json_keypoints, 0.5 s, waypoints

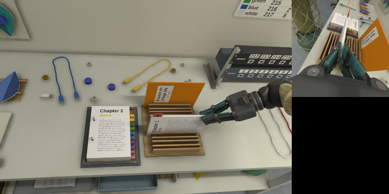R 762 -70 945, -53 60 -60, 75 67 0, 7. Camera 306 -67 1522, 53 29 -80, 60 -79 11
{"arm": {"points": [825.8, -141.6, 1017.3, 751.7, -78.9, 945.5, 771.6, -61.1, 945.4]}}

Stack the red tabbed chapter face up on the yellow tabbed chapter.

{"arm": {"points": [820.4, -139.6, 1076.6, 747.7, -71.9, 1008.5, 763.0, -59.1, 1007.8]}}
